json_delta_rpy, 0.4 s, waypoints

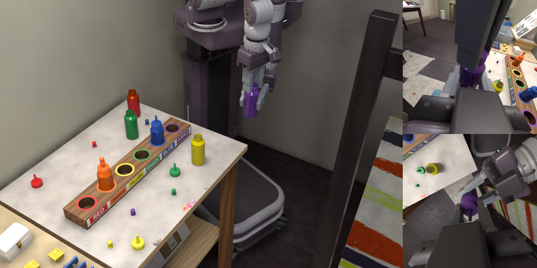R 347 -247 274, 0 -1 -100, -6 100 -1, 33. L 347 -249 215, 51 -82 -27, -85 -53 0, 41. Base. Camera 1171 -1065 997, -62 48 -62, 61 79 0

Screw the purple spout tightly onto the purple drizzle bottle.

{"right": {"position": {"x": 0.0, "y": -0.3, "z": 1.0}, "rotation": {"roll": 0.2, "pitch": 0.1, "yaw": -0.3}, "grip": 0.51}, "left": {"position": {"x": -0.1, "y": -0.1, "z": 0.2}, "rotation": {"roll": -0.2, "pitch": -0.2, "yaw": 0.1}, "grip": 0.35}, "base": {"forward": 0.0, "left": 0.1, "turn_left": 0.0}}
